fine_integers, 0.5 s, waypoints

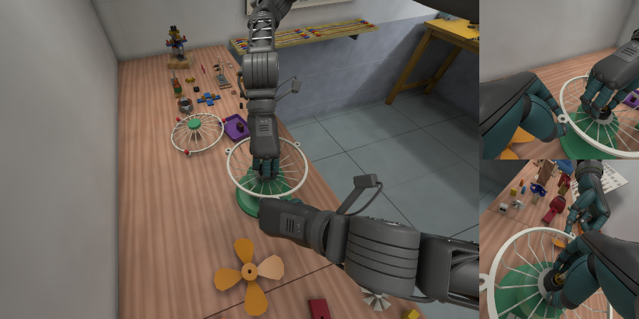R 395 -2 128, -1 0 -100, 31 95 0, 38, tips 15 20 124, 24 72 125, 6 73 125, -10 40 66. L 422 103 146, -27 -58 -77, -91 42 0, 4, tips 15 -35 124, 15 -62 125, 7 -45 63, -10 -43 56. Base. Camera 568 296 560, -21 -61 -76, -94 34 -1
39525,-162,12803,-4888,-30962,13,3754,1492,1997,12434,2397,7233,12531,640,7268,12524,-990,4005,6594,42186,10336,14560,13479,-21170,4843,368,1505,-3453,12403,1547,-6155,12499,692,-4487,6333,-989,-4330,5632,0,0,0

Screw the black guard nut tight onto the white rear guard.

39553,-104,12687,-9555,-29856,-18,1862,1661,3756,12057,2333,6283,12365,648,6336,12269,-990,4105,6394,42180,10342,14568,13481,-21165,4832,0,1680,-4108,12272,1643,-5521,12318,690,-4490,6350,-987,-4328,5640,-14,-1,-1
